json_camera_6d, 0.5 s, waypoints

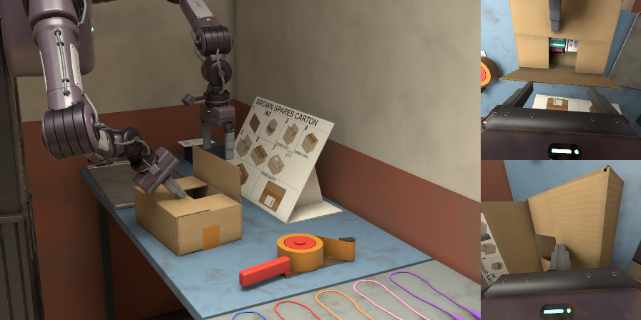R -154 85 1658, 58 60 55, -63 76 -16, 0. L -59 -28 1714, 1 96 30, -52 -25 82, 110. Base. Camera 1511, -1 -96 -30
{"right": {"position": [-0.154, 0.085, 1.658], "rotation": [0.512, 0.250, -0.822, -0.633, 0.756, -0.165], "gripper": 0.000}, "left": {"position": [-0.059, -0.028, 1.714], "rotation": [-0.854, 0.162, -0.494, -0.520, -0.248, 0.818], "gripper": 0.110}, "base": [0.000, 0.000, 0.000]}

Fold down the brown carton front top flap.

{"right": {"position": [-0.152, 0.087, 1.660], "rotation": [0.515, 0.251, -0.820, -0.632, 0.757, -0.165], "gripper": 0.000}, "left": {"position": [-0.103, 0.012, 1.699], "rotation": [-0.855, 0.161, -0.493, -0.519, -0.249, 0.818], "gripper": 0.110}, "base": [0.000, 0.000, 0.000]}
